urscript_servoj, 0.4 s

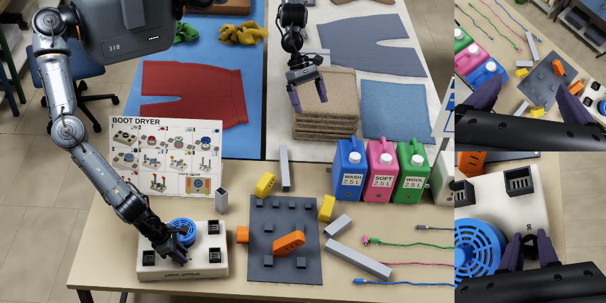R joints 53 13 -79 39 -45 0 -144, 598 -75 937, 18 44 -88, 92 -38 0, 27. L joints 30 96 -33 126 -54 -20 -57, 471 450 1294, 61 5 -79, 9 -100 0, 94. Torso joints 678. Base. Camera 1569 -390 2383, -65 32 -69, 44 90 0
servoj([0.9333, 0.2273, -1.3769, 0.6821, -0.7805, 0.0003, -2.5181]) # right
rq_move(182) # right
servoj([0.5291, 1.6751, -0.5791, 2.1974, -0.9356, -0.3494, -0.9949]) # left
rq_move(0) # left
set_torso([0.678])
set_base([0.000, 0.000, 0.0000])

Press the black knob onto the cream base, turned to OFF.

servoj([0.9298, 0.2385, -1.3778, 0.7038, -0.7732, -0.0181, -2.5109]) # right
rq_move(255) # right
servoj([0.5316, 1.6757, -0.5756, 2.1990, -0.9407, -0.3471, -0.9918]) # left
set_torso([0.677])
